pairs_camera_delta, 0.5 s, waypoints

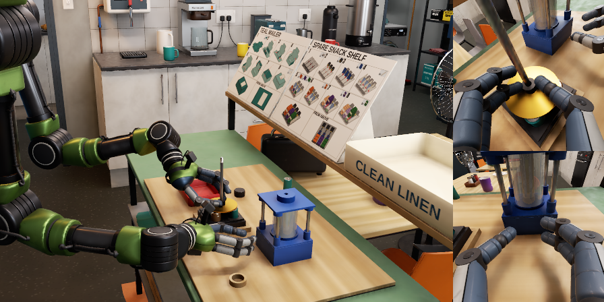R 42 202 1096, 90 13 42, 37 30 -88, 33, tips 0 -26 146, 12 24 147, -12 24 146. L -17 122 1237, 84 53 -12, -47 60 -65, 19, tips 0 17 146, 12 -24 147, -12 -14 145. Base. Camera 644, 1 -94 -35

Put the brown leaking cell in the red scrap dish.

R: position x=-13 y=-13 z=+12 rotation rx=-18.0 ry=-11.8 rz=-20.1 grip=-1 thumb thumb_x=+0 thumb_y=-1 thumb_z=+0 index index_x=+0 index_y=+0 index_z=+0 middle middle_x=+0 middle_y=+0 middle_z=+0 | L: position x=+2 y=-53 z=-21 rotation rx=+0.0 ry=+0.0 rz=-0.1 grip=-15 thumb thumb_x=+0 thumb_y=-5 thumb_z=-2 index index_x=+0 index_y=+0 index_z=+0 middle middle_x=+0 middle_y=+10 middle_z=-4 | base forward=+0 left=+0 turn_left=+0.0
